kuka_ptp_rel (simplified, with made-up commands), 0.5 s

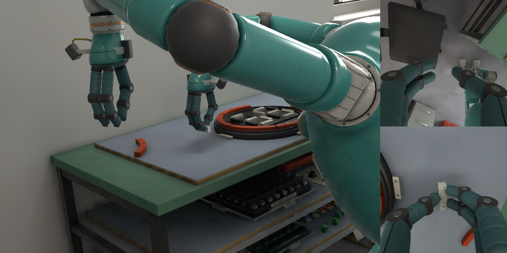R joints 114 68 -69 116 99 -88 6, 464 -132 82, 3 7 -100, 36 93 7, 7, tips 0 -13 145, 12 11 146, -12 11 147. L joints 150 95 -95 105 -66 105 -49, 450 345 239, 1 5 -100, 0 -100 -5, 24, tips 0 21 145, 12 -20 146, -12 -20 146. Torso joints 355. Base. Camera -9 1137 463, 36 -89 -27, -93 -35 -9

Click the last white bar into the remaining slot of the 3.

R: PTP_REL {A1 -6.63, A2 20.54, A3 4.03, A4 9.67, A5 3.32, A6 2.22, A7 -6.67}
R: GRIP(0.0)
L: GRIP(23.4)
